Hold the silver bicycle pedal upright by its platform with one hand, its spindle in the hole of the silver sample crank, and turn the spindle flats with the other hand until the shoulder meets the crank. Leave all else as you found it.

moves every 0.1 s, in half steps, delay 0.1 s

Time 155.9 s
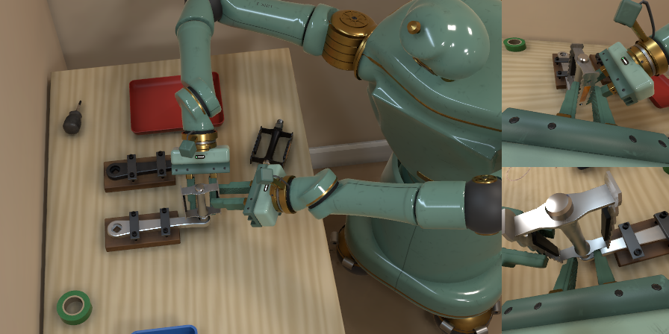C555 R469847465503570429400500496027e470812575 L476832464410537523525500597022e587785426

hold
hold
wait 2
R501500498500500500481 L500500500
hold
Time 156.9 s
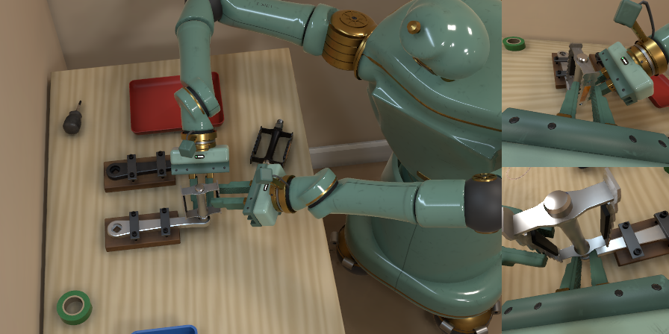C555 R469847465503571429400499496015e470813575 L476832464411538524526500597022e587784427

R504500495500548500500 L500498487502524501500
R504500495499564502500 L499498479499530502500
R505500494497574501500 L495498478499532502500
R503498493497580501500 L489498477500530500500
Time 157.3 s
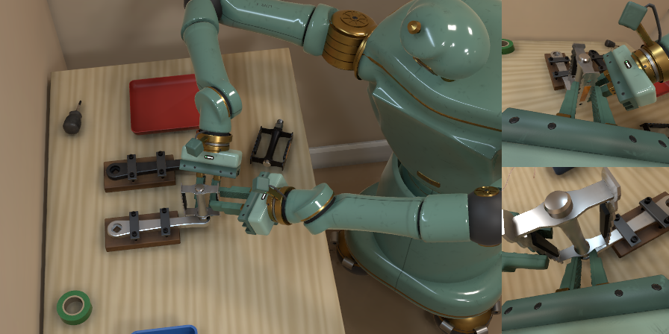C555 R470848465480571433404499528015e470811573 L476832462416538539542500591023e588789423

R503498493497580501500e487456396 L485500480500530500500e480546499
R502496492496580503500e497444381 L479502483500530500508e470550512
R502496492495580502500e511438375 L477504487500528500500
R500498491495580502500e525436372 L474504494500528500500
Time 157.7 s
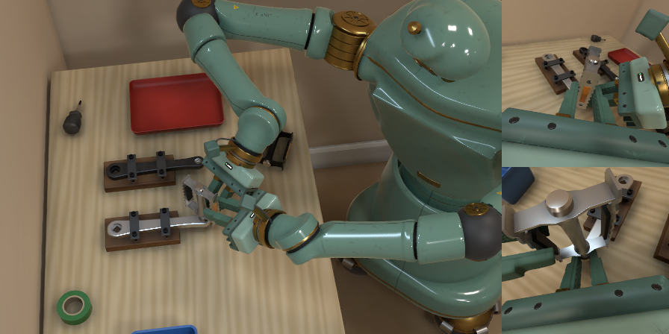C555 R471848464446572456436499577015e468802553 L474832458427537557561500579023e584799422

R499496493496574505500 L475506497500528500500
R498496495496562505500 L478506500501524498508
R497496496496544503500 L487500505500516500508
R496496498496520503500 L496494509499506502508
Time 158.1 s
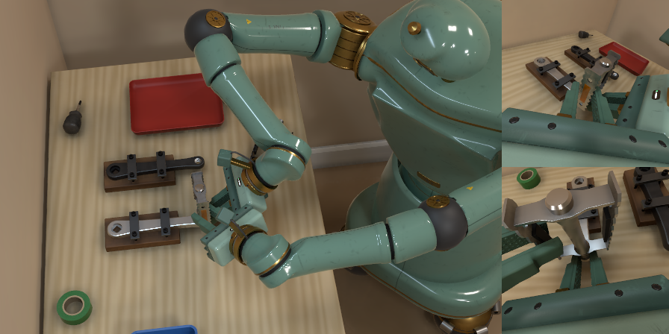C555 R472849464430571492489500599015e476788527 L469832456441537572577499564021e569812440

R496496498
L496498509500498500500
hold
hold
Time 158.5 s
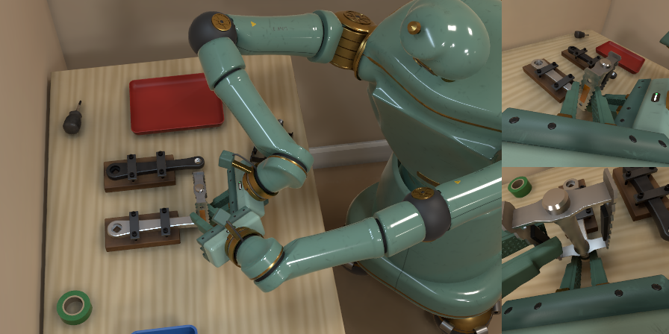C555 R472849463430571494493501600015e476788526 L469832456442537573578500562021e569813440

hold
R496496498502504501512
hold
hold
R497498501
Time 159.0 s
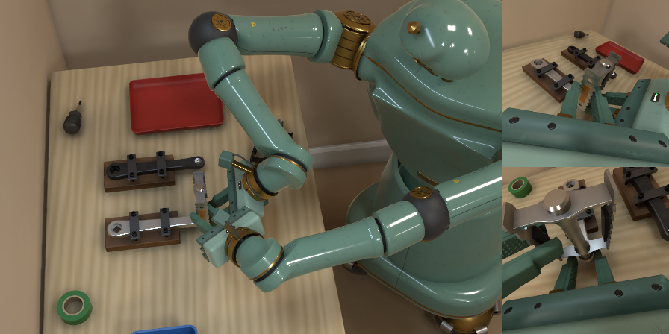C555 R472849463430571494493501600027e476788526 L469832456442537573578499562021e569813441

R497498501503496499500 L497500507500496500500
R499498502503480499500 L499502506498490499500
R501498503503458499500 L510498507498482499500
R500498504503438499500 L523494509499476502508
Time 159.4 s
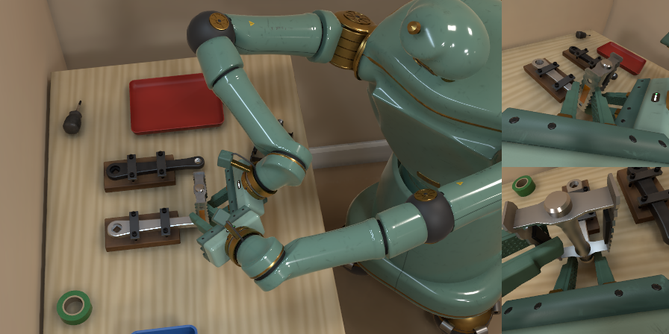C555 R471849463430570489486501599027e475790529 L468832456440537571576499565020e571810437

R499498506503426499500 L528492511501472503500
R497498505503420499500 L528490516502472501500
R498498504500418500500 L527490517501472498508
R498498504500418500500 L523490522501472498500
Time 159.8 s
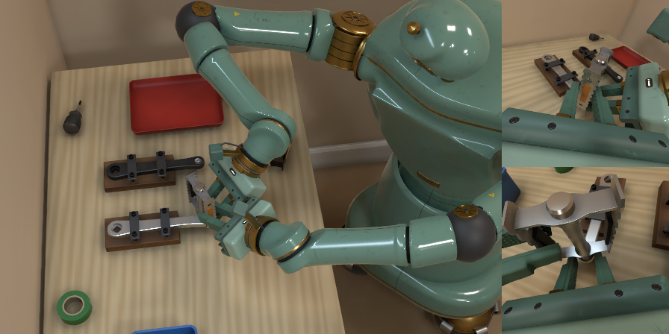C555 R471848464447571454434500575027e467806557 L473832457425538555559500581023e585797422

R500498504501418498500 L520490523502472501500
R499498502501418498500 L513492524502470501508
R499496502499424497500 L507496523502468501500
R497496501498434499500 L504498520500468500500
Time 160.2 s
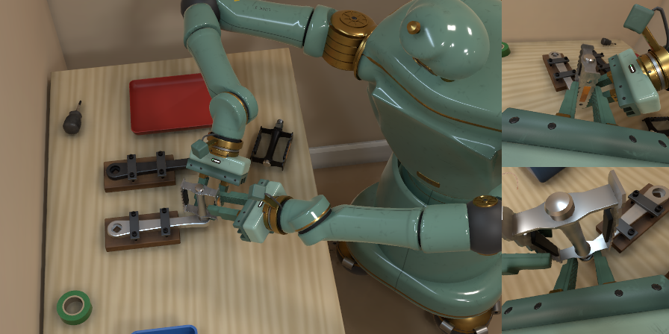C555 R470848464482571433403500526027e470812573 L476832461415538537540500592023e588788423

R497496501498452499500 L502498514500474500500
R499498497498476499500 L501500507500486500508
R501498498498492499500
hold
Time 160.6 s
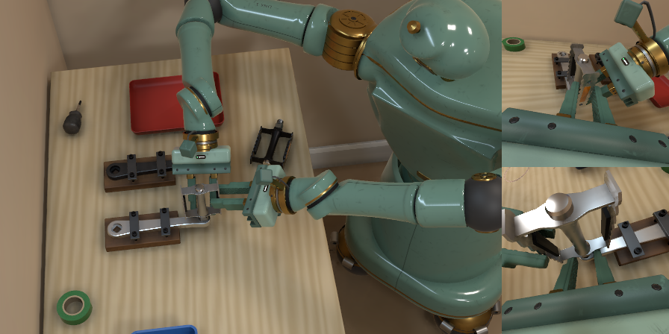C555 R470847465501571429400500498027e470813575 L476832464410537524526500597022e587784427

L502500501500500500508
hold
hold
R500500496500500500484
R501500494500504500500 L503500499501502498500
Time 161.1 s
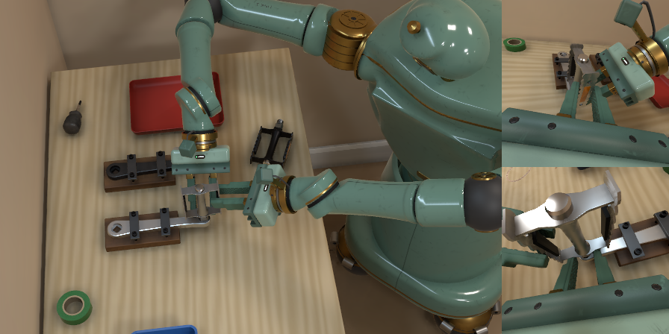C555 R469847465502570429400500497018e470814575 L476832464410537524526500597022e587784427

R503500495500520500500 L503498495501512498500
R503502493500540500500 L501498489502522501500
R503502493501560503500e492484474 L500498482502528501500
R503502493499572502500e488474455 L497498479500530500500
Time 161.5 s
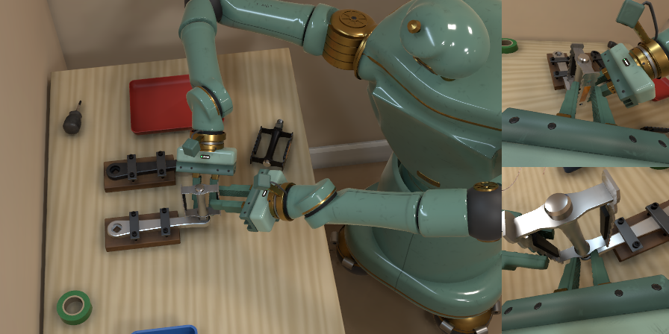C555 R470847465483571432403499524018e470812573 L476832462415537537540499592023e588789423

R502500492497576501500 L493498477500530500500
R502500492497578501500 L486500478500528500500
R500500491496580500500 L480502482500528500500
R500500491495580502500e503448377 L477502487500528500508
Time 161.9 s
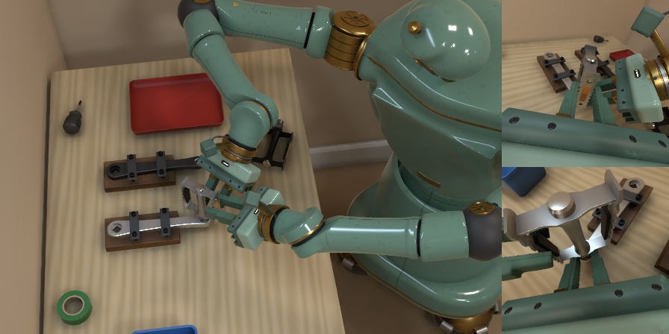C555 R471848464452571449427499568019e468807561 L475832458424538553557500582023e587796421

R498498490495578502500e519436376 L475504492500528500500
R497498492496576503500 L471506495500528500500
R496498494496566503500 L474506499500524500500
R495498496496550503500 L483504503500518500508
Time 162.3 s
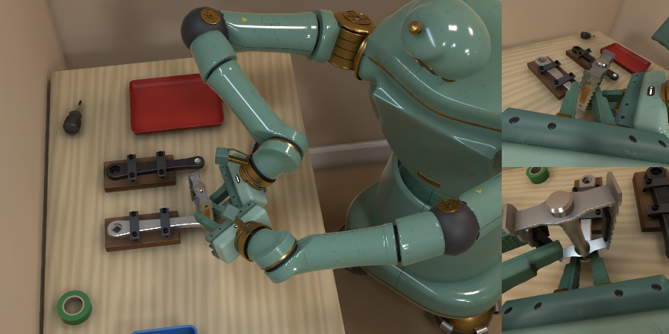C555 R471848464432571484476499597019e472794535 L470832456437538568574500568022e577805429

R495498497496530503500 L490498506500510500508
hold
hold
hold
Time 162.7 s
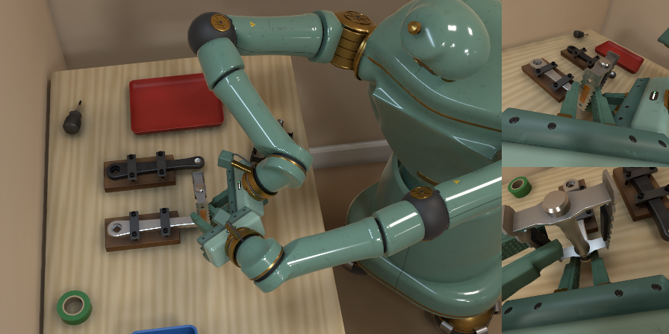C555 R472849463430571494493501600018e476789527 L469832456442537573578500562021e568813441

L494498508500498500500
hold
hold
R498498499504504502510
R500498500504500502509 L494500508
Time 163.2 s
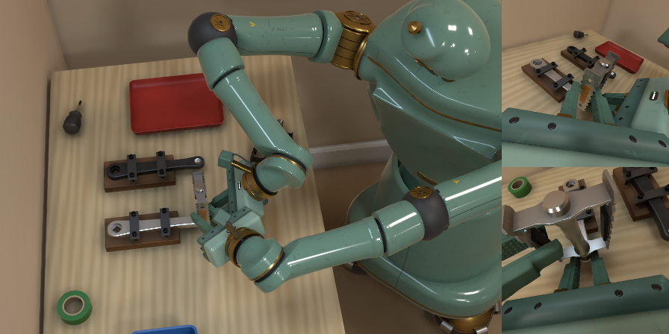C555 R472849463430571494493501600018e476789527 L469832456442537573578499562021e568814441

R502498501502484501500 L496502505498490499500
R502496501502464501500 L505500507498484499508
R501496503504444502500 L518494509498478499508
R499498506502430501500 L526492510500472500500
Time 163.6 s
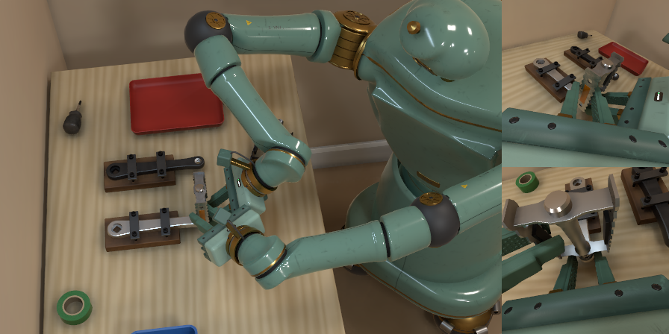C555 R471848463431571485480501598027e473792531 L469833456438537569575500567021e573809434

R498498508501420498500 L529490514502470501500
R499498506501418498500 L530490516502472501508
R498498504502416501500 L526490519503472499500
R498498504500418500500 L521492521503472499508
